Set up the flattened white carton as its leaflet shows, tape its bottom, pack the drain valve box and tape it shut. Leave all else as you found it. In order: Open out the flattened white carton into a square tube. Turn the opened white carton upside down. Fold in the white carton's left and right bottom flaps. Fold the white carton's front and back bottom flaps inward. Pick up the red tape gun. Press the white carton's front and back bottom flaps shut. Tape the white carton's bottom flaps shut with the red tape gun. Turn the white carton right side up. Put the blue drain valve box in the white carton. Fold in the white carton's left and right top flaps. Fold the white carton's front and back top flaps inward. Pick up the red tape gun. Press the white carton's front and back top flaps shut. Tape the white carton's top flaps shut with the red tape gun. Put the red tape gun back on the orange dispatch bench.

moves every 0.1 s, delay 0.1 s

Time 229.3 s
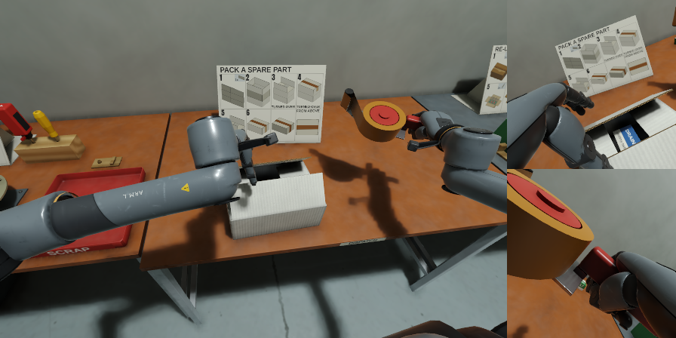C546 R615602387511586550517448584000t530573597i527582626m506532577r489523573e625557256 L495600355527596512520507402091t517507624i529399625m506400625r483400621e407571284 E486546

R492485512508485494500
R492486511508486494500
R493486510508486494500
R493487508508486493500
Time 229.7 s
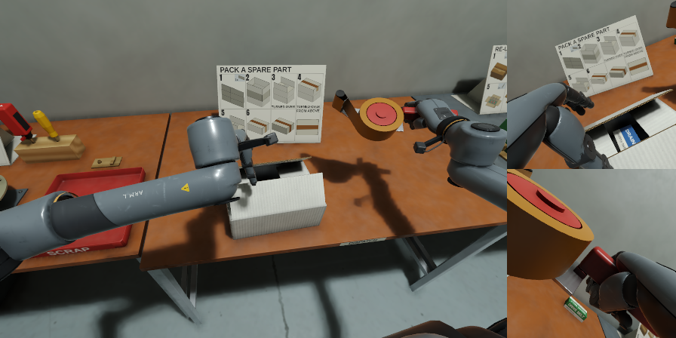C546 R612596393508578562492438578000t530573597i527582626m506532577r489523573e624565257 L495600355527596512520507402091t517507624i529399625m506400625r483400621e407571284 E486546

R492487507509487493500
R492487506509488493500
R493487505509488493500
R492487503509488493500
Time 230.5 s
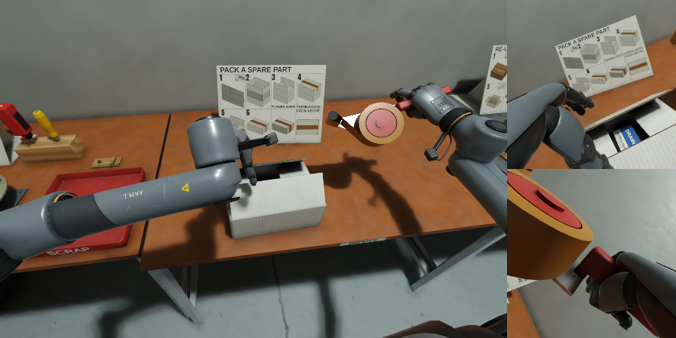C546 R605584399497554584448427545000t530573597i527582626m506532577r489523573e616586263 L495600355527596512520507402091t517507624i529399625m506400625r483400621e407571284 E486546

R492490498511490493500
R492491498511490493500
R492492497511490493500
R492492496511490493500
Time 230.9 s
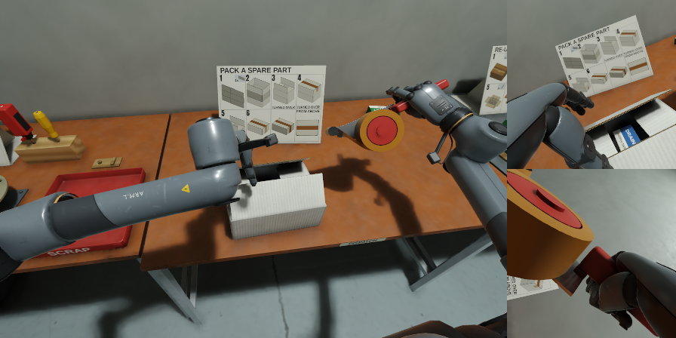C546 R601580399490538592434429523000t530573597i527582626m506532577r489523573e610593267 L495600356527596512520507402091t517507624i529399625m506400625r483400621e407572284 E486546

R493493494512490493500
R493494493512491493500
R492495493512491494500
R492495492513491494500
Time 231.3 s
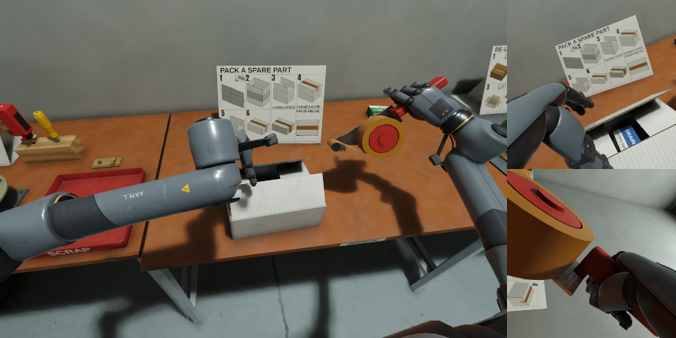C546 R598577397480521596424436498000t530573597i527582626m506532577r489523573e607596271 L495600355527596512520507402091t517507624i529399625m506400625r483400621e407572284 E486546

R493496491513492494500
R494497490513492494500
R493498489514491495500
R493499488514491495500
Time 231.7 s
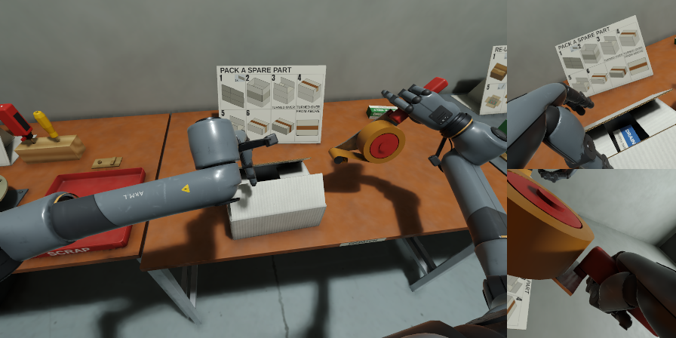C546 R595575393469503595419447475000t530573597i527582626m506532577r489523573e605597274 L495600355527596512520507402091t517507624i529399625m506400625r483400621e407572284 E486546

R493500488514492495500
R494501488513493496500
R497501492508496498500
hold
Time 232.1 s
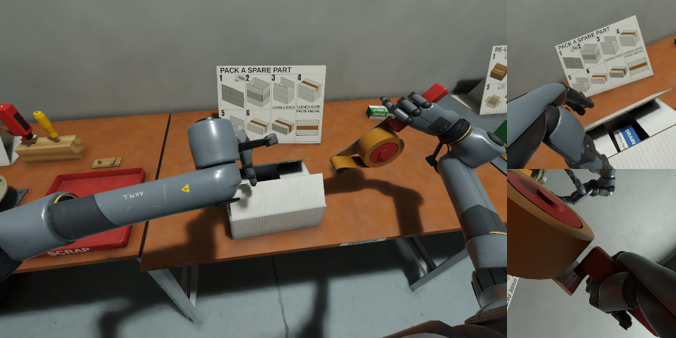C546 R592575388457484589420461454000t530573597i527582626m506532577r489523573e602597277 L495600355527596512520507402091t517507624i529399625m506400625r483400621e407572284 E486546

R499498500
hold
R499498499498499500500
R500499499
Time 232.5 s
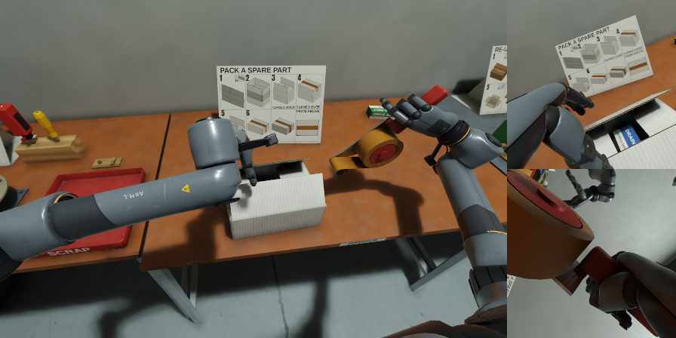C546 R591575387456482588420462452000t530573597i527582626m506532577r489523573e602598278 L495600355527596512520507402091t517507624i529399625m506400625r483400621e407572284 E486546

R499503500 L499506500
R496510501498500499500 L497518500
R494515501497500499500 L497525500e498509495
R494517501497500499500 L497526500e500509496
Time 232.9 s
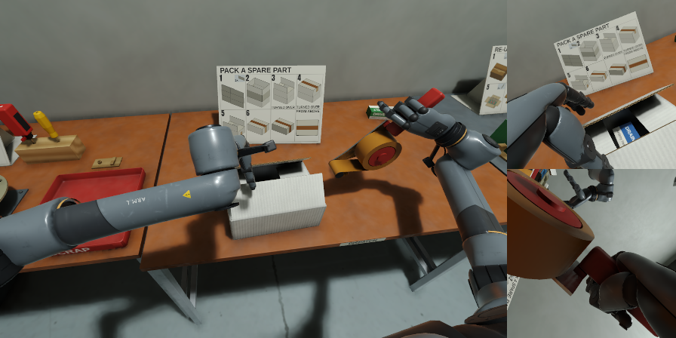C546 R590578388455485588420462453000t530573597i527582626m506532577r489523573e602597278 L494606356527596512520507402091t517507624i529399625m506400625r483400621e407573283 E486546

R495517501497500499500 L499526500e501510496
R496517500498500500500 L500525499e502511496
R496517500498500501500 L500524499e502510496
R495517500498500502500 L500524499
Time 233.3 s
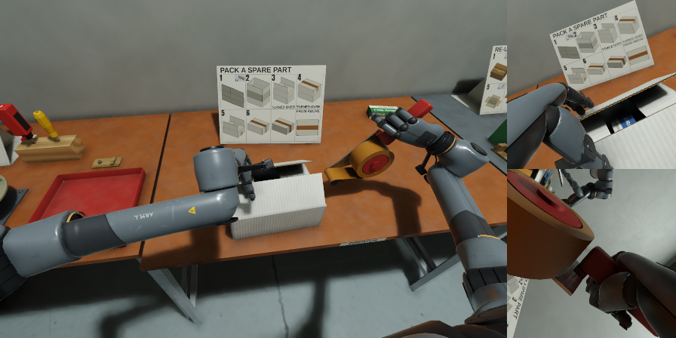C546 R589586388455487588420462454000t530573597i527582626m506532577r489523573e600599278 L494616356527596512520507402092t517508623i529399625m506400625r483399621e407577282 E486546

R495517500498500503500 L499524499
R496518500498500503500 L499522500
R497518501498500503500 L499520500499499500500t499499500r500502501
R496518501498500503500 L500519499
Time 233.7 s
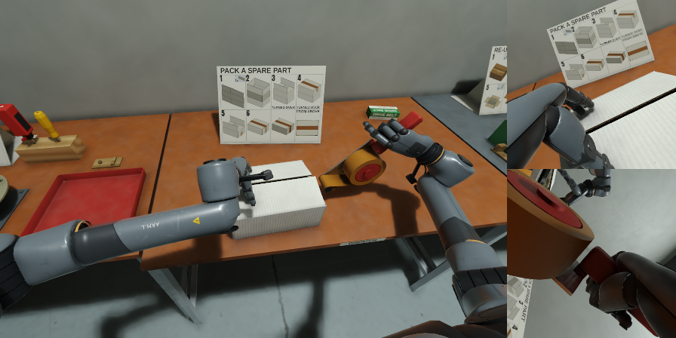C545 R587594388456486589422458454000t530573597i527582626m506532577r489523573e598602279 L494623357526595513520508402090t518506624i529399625m506400625r482398620e408581281 E486546

R497514501498500503500 L499517499r500502501
L499515499r500502501
Lt499502500
Lr500502501
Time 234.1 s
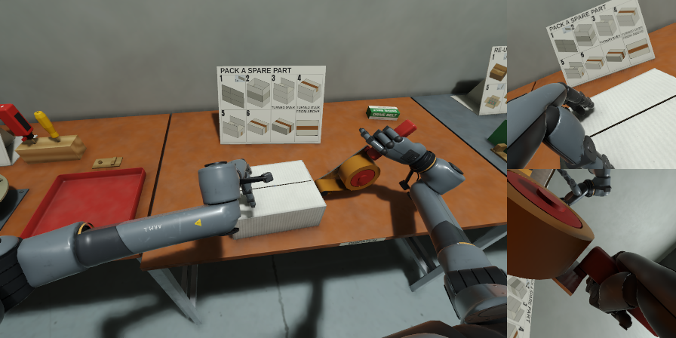C545 R586599388456486589423455455000t530573597i527582626m506532577r489523573e595603279 L494624357526596513520508402090t517506624i529399625m506400625r483399621e408582280 E486546

hold
Li500499500r500501501
Lt499495501i500502501m500501500
R500501502 Lt499490502i500505501m500503500
Lt499490502i500505501
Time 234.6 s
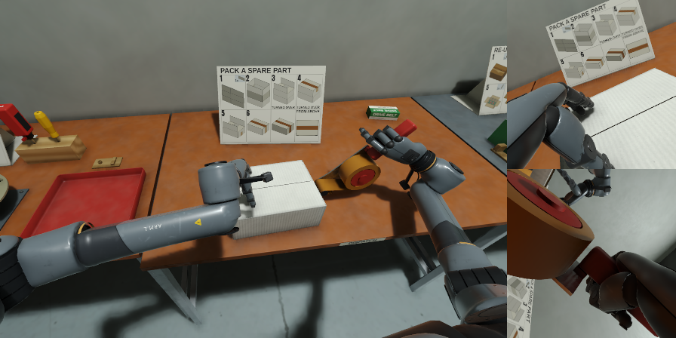C545 R586599388456486589423455455000t530573597i527582626m506532577r489523573e596603279 L494624357526596513520508402090t518506624i529399625m506400625r483399621e408582281 E486546

Lr500501500
Lt499495501
Lt499497501i500498500m500499500
R499500502 Lt499499500i500497499m500498500
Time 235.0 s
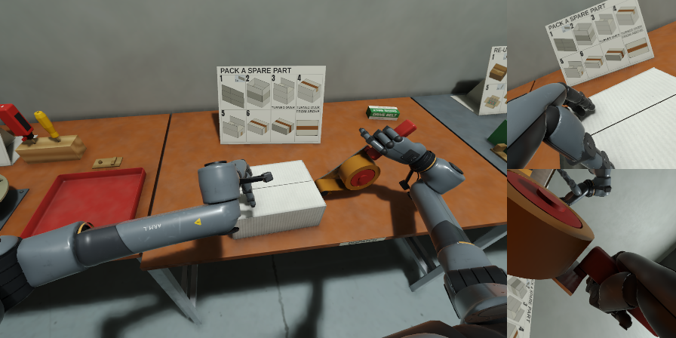C545 R586599388456486589423455455000t530573597i527582626m506532577r489523573e595603280 L494624356527596512520507402084t517503625i528404626m506402625r482398621e408582281 E486546

R494499500499499501500 Lt499500500
R489498498500499502500 Lt499498501
R486497498 Lt499496501i500499500m500501500
R485495498 Lt499493501i500499499
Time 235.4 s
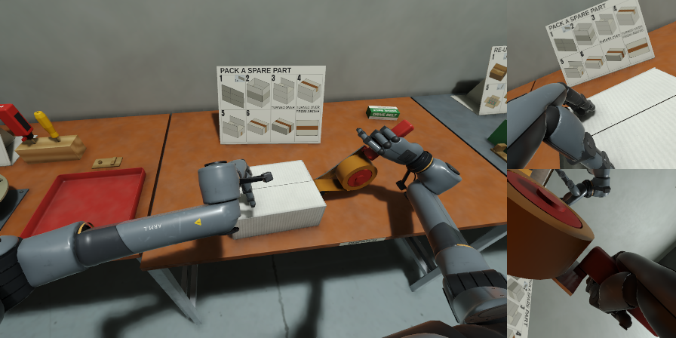C545 R583598387455484588424454454000t530573597i527582626m506532577r489523573e595604278 L494624357526596513520507402085t518504624i528405627m506401625r482398621e408582281 E486546

R484493499 Lt499487502i500503500m500503500
R484492499 Lt500482502i500506501m500504500
R489495500i500496500 Lt500486502i500503501m500503500
Ri499495500 Lt500491501i500499500m500499500
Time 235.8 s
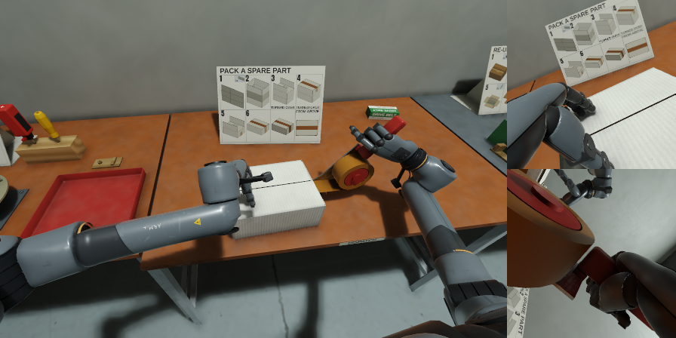C545 R577595386455485588423456453000t530573597i527582626m506532576r488525575e594606275 L494624356526596512520507402080t517502625i528408627m506404625r482396620e408582281 E486546

Ri499493499 Lt500495501i501496499
Ri499493499 Lt500498501i501495499m500497500
R496501502i499493499 Lt500499500i501495499m500498500
R494500502 Lt499500500m500498500
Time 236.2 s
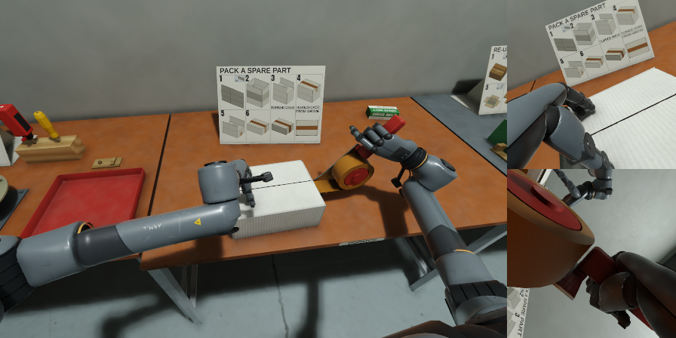C545 R577595386454485588423457452000t530572598i526579625m506532576r488525575e595606275 L494624356526596512520507402084t517503625i528404626m506402625r482398620e408582281 E486546

R493498501 Lt499496501i500500499m500499500
R494498501 Lt500491502i500504500m500502500
Lt500485502i500506501m500504500
Lt500486502m500503500
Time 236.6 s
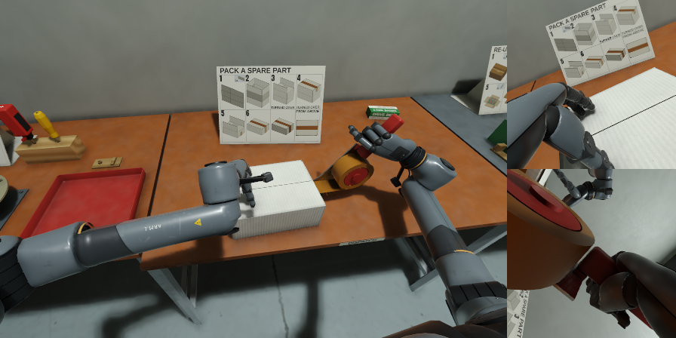C545 R576594386454485588423458452000t529572598i526579625m506532576r488525576e595606274 L494624356526596512520507402083t517504625i528405626m506402625r482398621e408582281 E486546

Lt500490501i500501500
R496501502497501505500 Lt500494501i500498500m500498500
R496500502 Lt500498500i501495499m500497500
R496494502 Lt500499500
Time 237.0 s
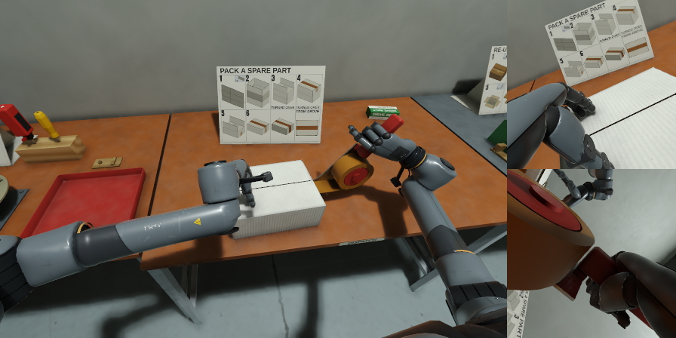C545 R576594386454485587423458452000t529572598i526579625m506532576r488525576e595606274 L494624356526596512520507402082t517503625i528406626m506403625r482397620e408582281 E486546

R496487502 Lt500499500i500497499m500498500
R496484502498501504500 Lt500499500i500498499
R495485501498501503500 Lt500499500i500498499
R494484501498501502500 Lt499500500m500499500
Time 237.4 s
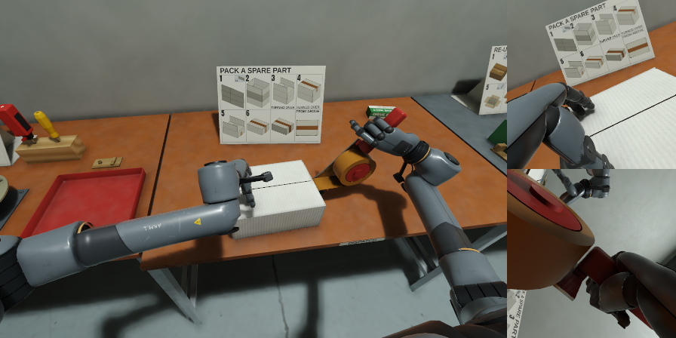C545 R575589386453486587423459452000t529572598i526579625m506532576r488525576e596605274 L494624357526596512520507402087t517505624i528403625m506401625r482398621e408582281 E486546

R493482501499501500500
R490479500500501497500 Li500499500
R486477499500501494500
R480475499500502491500
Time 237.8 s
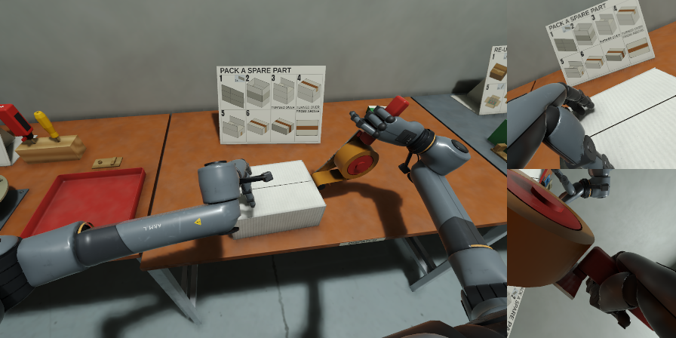C545 R572581385452488587420466451000t530573598i526579625m506532576r489524575e599603273 L494624357526596512520507402088t517505624i528401625m506400625r483399621e408582281 E486546

R475477498501502487500e509493496
R469483495502500484500i499493499 Lt499501500
R463490494502500483500
R456496494503500482500
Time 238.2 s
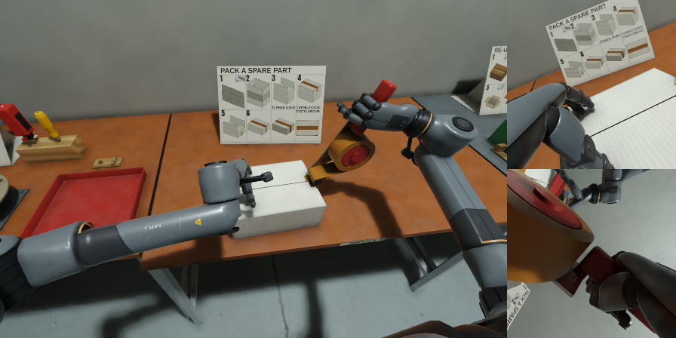C545 R560573383452495587414486451000t530573598i526579625m506532575r489524574e603600272 L494624357526596513520507402088t517505624i528401625m506400625r483399621e408582281 E486546

R451499493503499482500
R449500492502500483500
R449499492502500483500
R453500492501499486500
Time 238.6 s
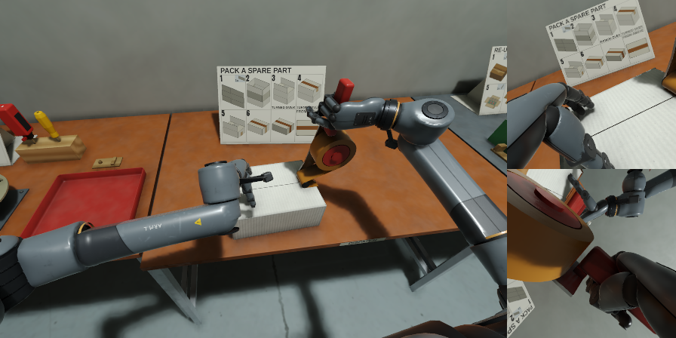C545 R539572379452503588413511452000t530573598i526578624m506531575r489524574e608594272 L494624357526596513520507402088t518505624i528401625m506400625r483399621e408582281 E486546

R458501494501499489500
R465501496500500493500
R473501497500500496500
R485501499
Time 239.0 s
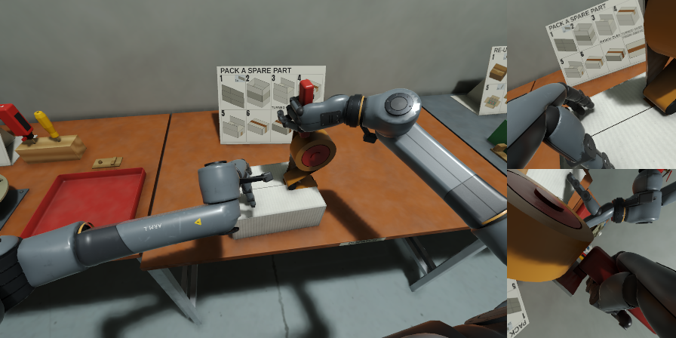C545 R521572375453508588415524452000t530573598i526578624m506531575r489524574e611586278 L494624357527596513520507402088t518505624i528401625m506400625r483399621e408582281 E486546

hold
hold
hold
L500494497501501500500t499496501i500502501m500502500r500502500
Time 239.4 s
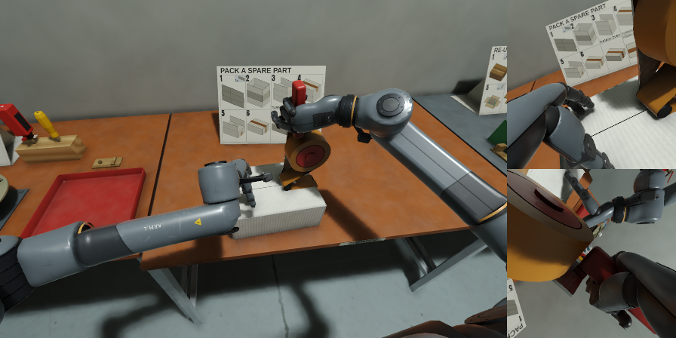C545 R519572375452508588416524452000t530573598i526578624m506531575r489524574e611585280 L494624357526596513520507402088t518505624i528401625m506400625r483399621e408582281 E486546

L502479493503502500500t499490501i500505501m500504500e493490501
L505477490508506501500t500484502i499508502m500505500e491491499
L506489483511509503500t500486501i500507501m500504500
L507497480512511503500t500510498i500496499m500497500
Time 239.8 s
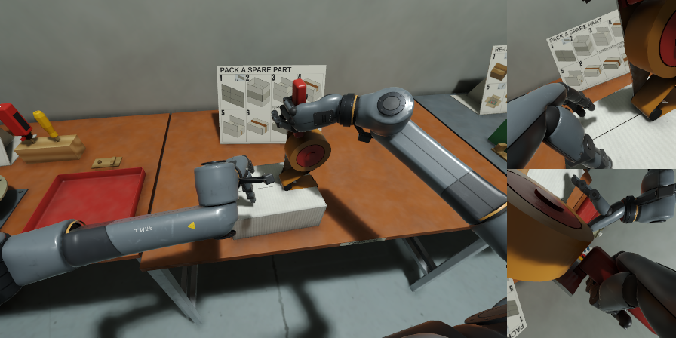C546 R519572375452509587416524452000t530573598i526578624m506531575r489524573e611584279 L496618353526595518513515402071t517493626i528407626m506404625r483401621e406579280 E486546

L507500480512511503500
R499501500500500499500 L508501480513511503500
L508501480513511503500
L508501480512512503500e492502491
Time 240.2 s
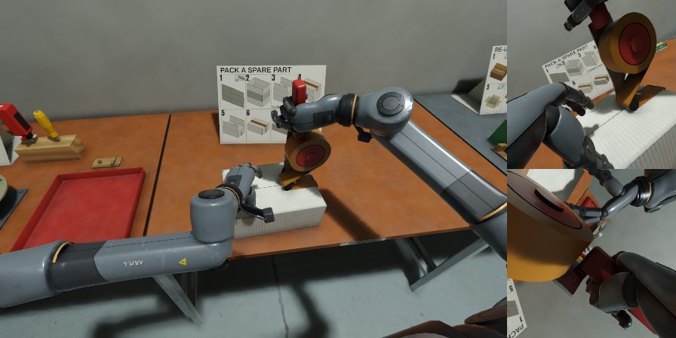C546 R519572375452509587416524452000t530573598i526578624m506531575r489524573e611585280 L499617344525592531495534406087t517505624i528402625m506401625r483401621e402582275 E486546

L508501481512512503500
L507501481512511503500
L507501480512511503500
L507502480512511503500
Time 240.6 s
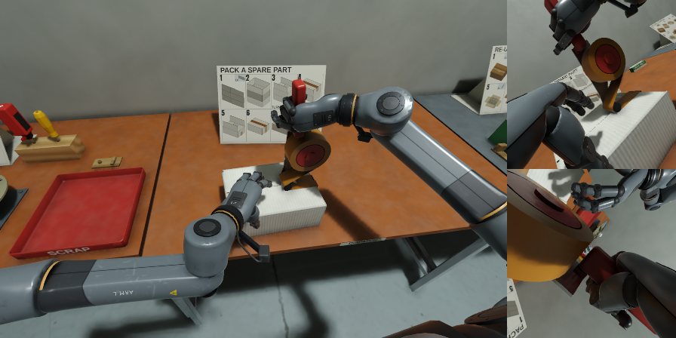C546 R519572375452509587416524452000t530573598i526578624m506531575r489524573e611584280 L503617336526586544477549416088t517506624i528401625m506401625r483401621e398583271 E486546

L508503482512511503500e496503492
L513512489510509503500e503507497
L517523498507506502500e512514501
L518535505503503501500e518520501
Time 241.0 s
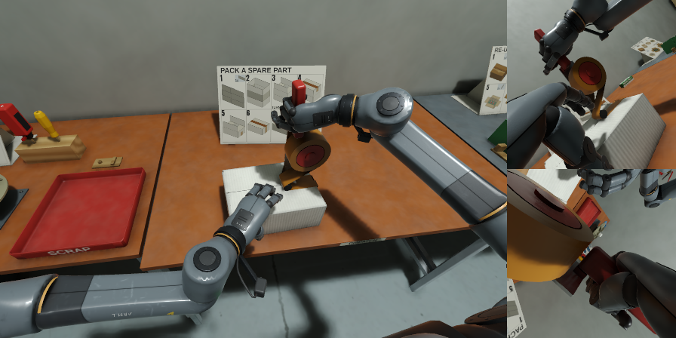C545 R519572375452509587416524452000t530573598i526578624m506531575r489524573e611584280 L508621330529579553463561430088t517506624i528401625m506401625r483401621e398586268 E486546

L516541508e519521500
L509531505e514515498
R500500500 L502518502e506508497
L500509500
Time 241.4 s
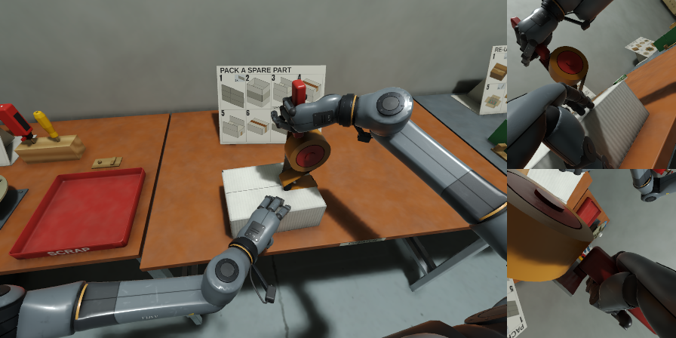C546 R519572375452509587416524452000t530573598i526578624m506531575r489523573e611584280 L513635332530578554461562432089t517506624i528400625m506400625r483401621e405594268 E486546

Lm500502500
hold
Li500504501m500504501
R499501501 Li499505501m500505501r500501501
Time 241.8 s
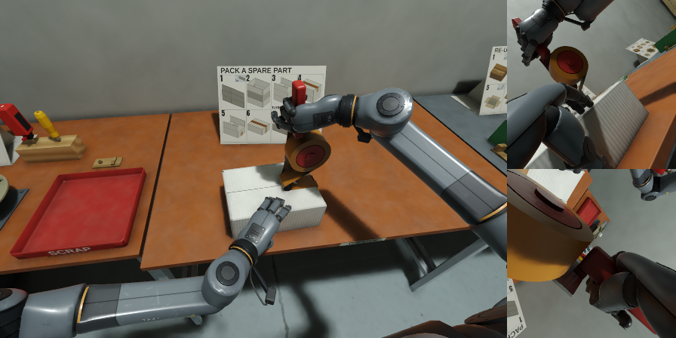C545 R519572375452509587416524452000t530573598i526578624m506531575r489524573e611585280 L513635332531578555462563433091t517506624i529398624m506398624r483400621e405595267 E486546

R488501498 Li499506501
R477501496 Lm500506501
R470501496 Li499506501m500506501
R467501495e493498516 Li499506501m500506501r500501500
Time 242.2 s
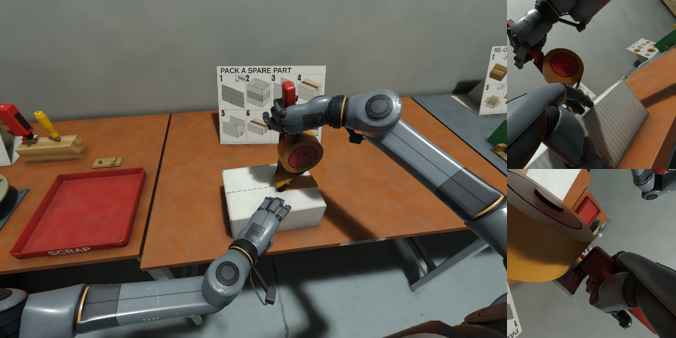C545 R512572374452509588416525452000t530573598i526578624m506531575r489524573e610584282 L513635333530577556462563433091t517506624i529399624m506398624r483400621e405595267 E486546

R467501494e492497517 Li499507501m500507501
R467501494500499500500
R467501495 Li499507502m500507501
R467501495 Lm500507501
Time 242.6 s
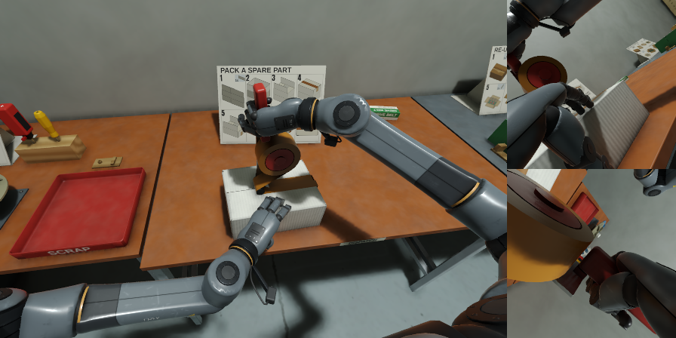C545 R498572371452509587416525452000t530573598i526578624m506531575r489524573e607581290 L513635333530577556462563433090t517506624i528400624m506399624r483401621e405595267 E486546

R467500494 Li499507502m500508501
R467500494
R469500495 Li499508502
R470500495500499499500 Lm500508501
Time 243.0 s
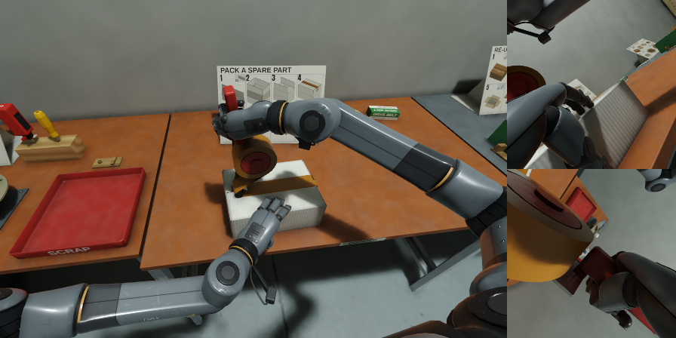C545 R483572368452508587416525452000t530573598i526578624m506531575r489524573e602577299 L513635333531577556462564433090t517506624i528400625m506399624r483401621e406595267 E486546

R463502493500499493500e474494526
R456503492502500487500e463492532 Lm500508501
R460505493503500484500 L499507500497501501500i499508501m500508501
R467505493502500483500
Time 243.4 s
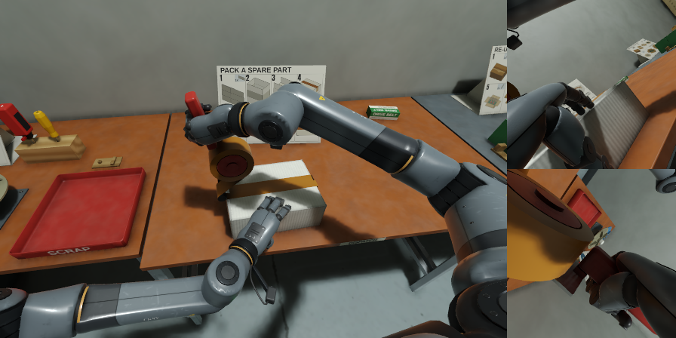C546 R466574365453512588420536452000t530573598i526578624m506531575r489524573e590575310 L514635333531577556462564433089t517506624i528400625m506400624r483401621e405595267 E486546

R471507493502500483500 Lm500509501
R471508494502500483500
R470509494502500483500
R469509494502500483500
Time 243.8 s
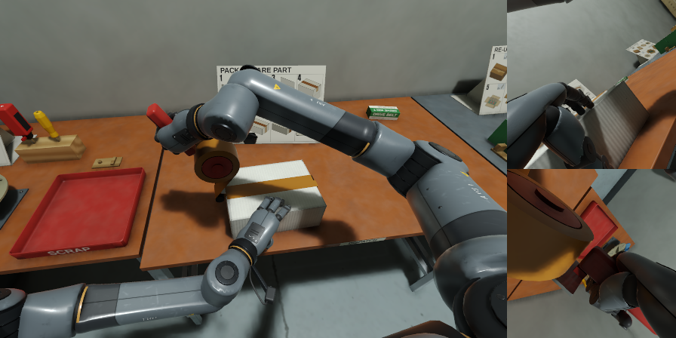C545 R453578362457518588431557455000t530573598i526578624m506531575r489523573e574571320 L513635333531577556462564433089t517506624i528401625m506400624r483401621e405595267 E486546

R470509493502500483500
R471510493502500482500 Li499508502
R474515494502500482500
R477520495502500482500 Lm500510501
